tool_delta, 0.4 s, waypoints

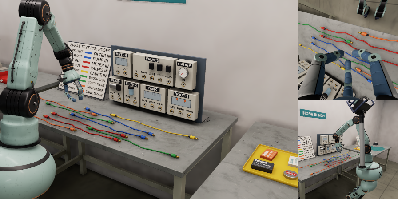R -364 581 1583, 33 91 -26, -58 41 71, 25, tips 0 -21 146, 18 10 146, -18 10 147. Base. Camera 748, 0 35 94, 100 -1 0

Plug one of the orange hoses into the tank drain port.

R574564573525493470501t500500500i500500501m500500501 B500500500
